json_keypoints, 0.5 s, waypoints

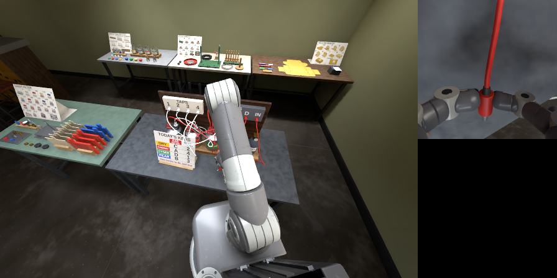R 458 -35 821, -4 11 -99, -94 -35 0, 11, tips 0 -20 157, 30 99 174, 0 14 159, -30 95 176. Base. Camera 15 142 1729, 62 -12 -77, -19 -98 0
{"arm": {"points": [463.0, -48.7, 940.0, 472.7, -29.8, 820.9, 444.0, -40.6, 820.8], "thumb": [0.0, -19.6, 157.0], "index": [30.3, 99.0, 173.7], "middle": [0.0, 14.4, 158.6], "ring": [-30.3, 95.1, 175.9]}, "base": [0.0, 0.0, 0.000]}

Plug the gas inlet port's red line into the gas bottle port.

{"arm": {"points": [463.3, -52.4, 955.5, 468.2, -37.0, 836.2, 449.4, -43.8, 836.2], "thumb": [0.0, -6.3, 149.8], "index": [30.3, 96.2, 175.4], "middle": [0.0, -5.7, 147.3], "ring": [-30.3, 94.9, 176.0]}}
